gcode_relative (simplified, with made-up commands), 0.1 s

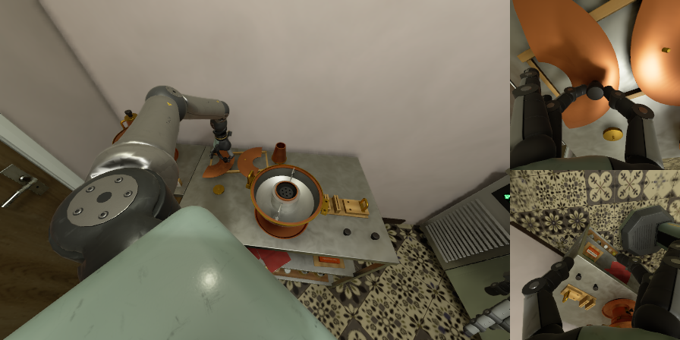R 507 -336 216, 0 0 -100, -99 16 0, 66, tips 0 -42 145, 23 103 129, 0 41 147, -23 102 130. L 496 639 50, -1 0 -100, 29 -96 0, 21, tips 0 21 144, 23 -86 142, 0 -18 146, -23 -78 145. Base. Head 43 49. Camera 113 54 729, 48 45 -75, 68 -73 0

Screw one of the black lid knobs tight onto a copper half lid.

T1 G91 G1 X0.0 Y0.0 Z0.0 A0.0 B0.0 C0.0 S66.9
T2 G91 G1 X0.0 Y0.0 Z0.0 A0.1 B0.1 C-0.8 S6.6
